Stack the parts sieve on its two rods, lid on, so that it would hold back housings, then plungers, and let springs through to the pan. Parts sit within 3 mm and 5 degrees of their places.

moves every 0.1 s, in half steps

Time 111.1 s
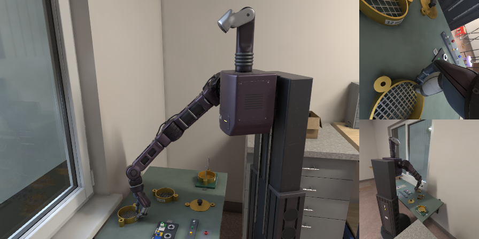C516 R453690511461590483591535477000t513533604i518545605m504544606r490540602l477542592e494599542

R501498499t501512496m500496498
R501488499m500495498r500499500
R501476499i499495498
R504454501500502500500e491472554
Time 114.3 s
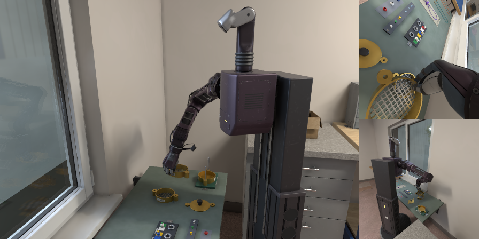C516 R492656549497591542449535421000t513534605i518546605m503543605r490539602l477541592e528575600

R525488540501540501500
R526486541501540501500
R528486543500540500500
R528486543500538500500
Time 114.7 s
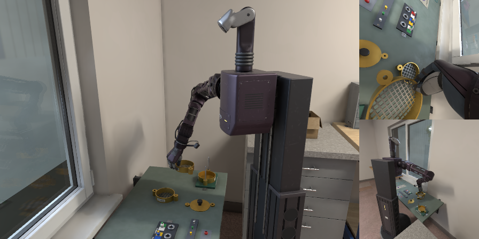C516 R497654558508591541428534439000t513534604i518546605m503543605r490539602l477541592e532567604

R528486543501538499500
R529486544501540499500
R530486546500540500500
R530488546500540500500
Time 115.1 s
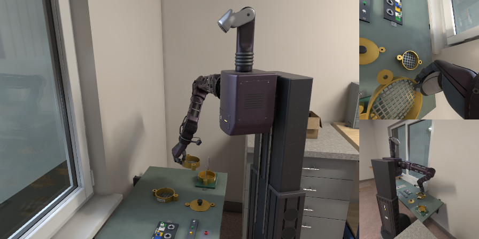C516 R504651568519591537414534462000t513534604i518546605m503543605r490539602l477541592e533558607

R532488547500540500500
R535488547501540499500
R536488549501538499500
R537488550500538500500
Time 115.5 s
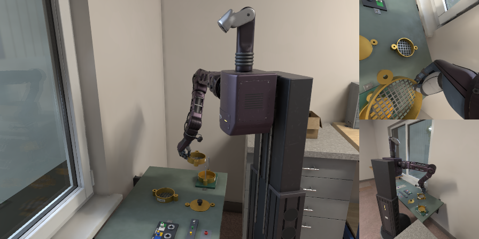C516 R511649579529591530407534488000t513534604i518546605m503543605r490539602l477541592e533548607

R542490551500538500500
R553492557500536497500
R560498559500528497500
R555510547500516500500
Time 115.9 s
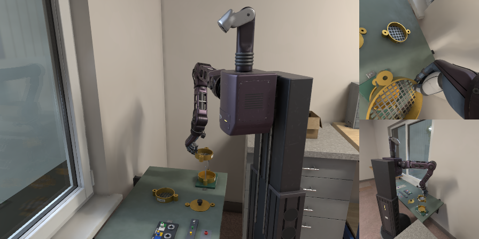C516 R523648591536591522407535509000t513534604i518546605m503544605r490539602l477541592e533539607

R538522530500506500500
R518524513
R506520503
R500514497
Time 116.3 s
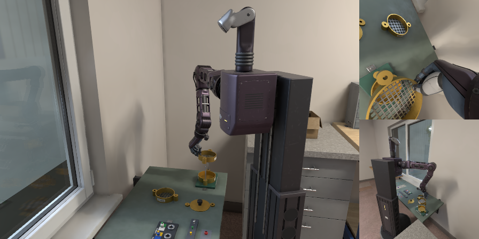C516 R527653594536591522407535511000t513534604i518546605m503543605r490539602l477541592e534542608

hold
hold
R499500499
hold
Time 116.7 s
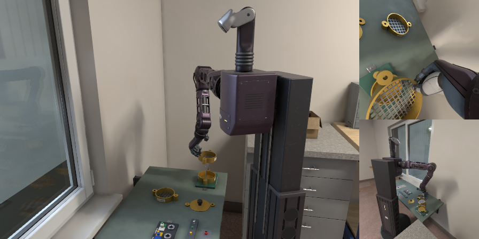C516 R526654594536591522407535511000t513534604i518546605m503544605r490539602l477541592e534543608

hold
hold
hold
R499498496
hold
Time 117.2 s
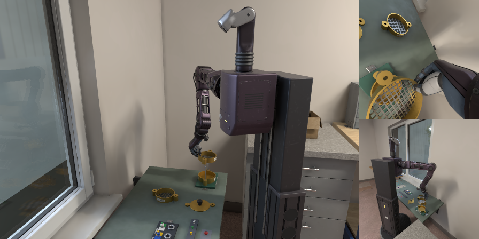C516 R526654594536591522407535511000t513534604i518546605m503544605r490539602l477541592e534543608

hold
hold
R499502496500496497500
R499504496500492497500
